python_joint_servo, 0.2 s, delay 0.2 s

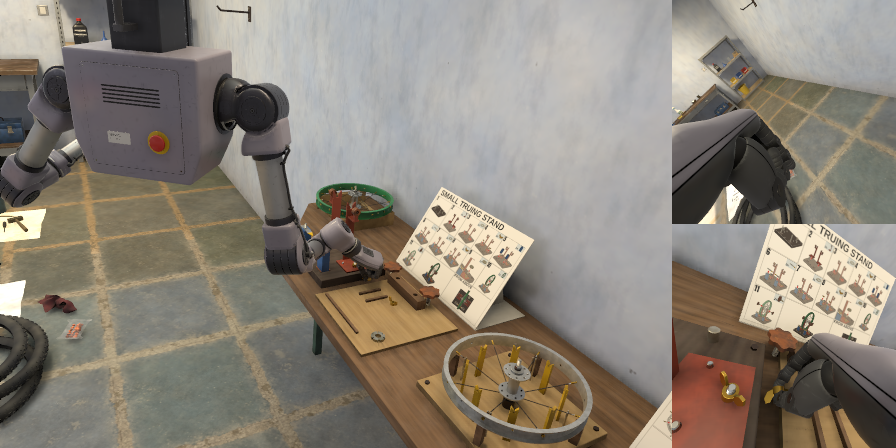R joints -6 11 80 -33 -57 92, 415 -450 28, 19 -3 -98, 31 -95 9, 0, tips 13 38 124, 21 52 125, 5 43 69, -11 40 61, -27 38 56. L joints -5 39 126 17 -86 42, 440 420 282, 0 0 -100, -93 -37 0, 0, tips 21 -44 81, 20 -47 125, 5 -44 74, -11 -40 66, -27 -38 60. Torso joints 598. Base. Camera -997 -592 871, 89 17 -42, 21 -98 6
right.servo_j([-0.109, 0.192, 1.392, -0.570, -0.988, 1.611])
right.gripper.move(0.000)
right.move_thumb(0.013, 0.038, 0.124)
right.move_index(0.021, 0.052, 0.125)
right.move_middle(0.005, 0.043, 0.069)
right.move_ring(-0.011, 0.040, 0.061)
right.move_little(-0.027, 0.038, 0.056)
left.servo_j([-0.086, 0.681, 2.208, 0.302, -1.494, 0.725])
left.gripper.move(0.000)
left.move_thumb(0.021, -0.044, 0.081)
left.move_index(0.020, -0.047, 0.125)
left.move_middle(0.005, -0.044, 0.074)
left.move_ring(-0.011, -0.040, 0.066)
left.move_little(-0.027, -0.038, 0.060)
torso.move(0.598)
base.move(0.000, 0.000, 0.000)

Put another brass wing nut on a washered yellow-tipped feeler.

right.servo_j([-0.130, 0.199, 1.475, -0.543, -1.043, 1.575])
right.move_thumb(0.016, 0.043, 0.123)
right.move_index(0.020, 0.047, 0.123)
right.move_middle(0.005, 0.044, 0.066)
right.move_ring(-0.011, 0.041, 0.059)
right.move_little(-0.027, 0.039, 0.053)
left.servo_j([-0.085, 0.680, 2.207, 0.301, -1.494, 0.725])
left.move_index(0.020, -0.048, 0.125)
left.move_middle(0.005, -0.043, 0.075)
left.move_little(-0.027, -0.037, 0.060)
